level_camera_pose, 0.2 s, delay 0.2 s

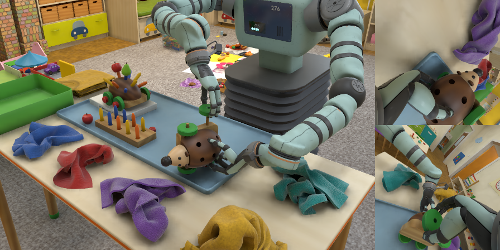R 52 426 880, -2 100 1, 34 1 -94, 46, tips 13 10 104, 20 69 106, 5 69 105. L 52 522 821, -80 -19 56, 16 -98 -11, 34, tips 14 -7 104, 14 -69 105, 6 -38 53. Base. Camera 609, 0 47 88, 100 1 0
R513606470498600501534501406046t500500500i500500500m500500500 L513631455420481556516402489034t500500500i500500500m500500500 B500500500

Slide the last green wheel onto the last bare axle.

R512608469498600502534503406032t501511499i499496500m500493499 L513630455420480557516402489018t500471494i502524497
